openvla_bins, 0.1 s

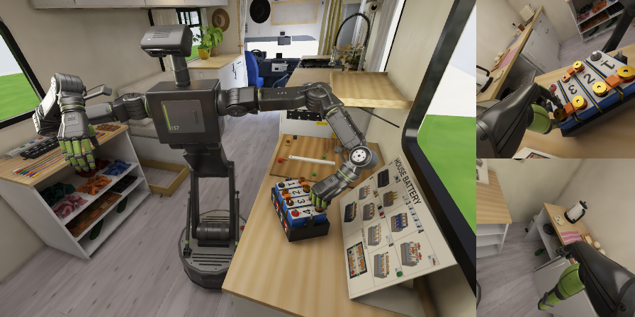R -455 -9 680, 6 83 56, 32 51 -79, 96, tips 15 -12 123, 21 106 124, 4 106 125, -13 107 122, -28 104 102. L 293 167 775, 6 83 56, 98 -14 10, 4, tips 5 -32 125, 26 -58 126, 7 -44 70, -10 -42 61, -21 -40 57. Base. Camera 726, -7 -83 -56

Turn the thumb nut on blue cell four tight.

128 128 128 128 128 128 255 128 128 128 128 128 128 128 128 128 128 128 128 128 128 128 128 128 128 128 128 128 0 124 134 129 131 122 129 128 128 128 128 128 128 128 128 128 128 128 128
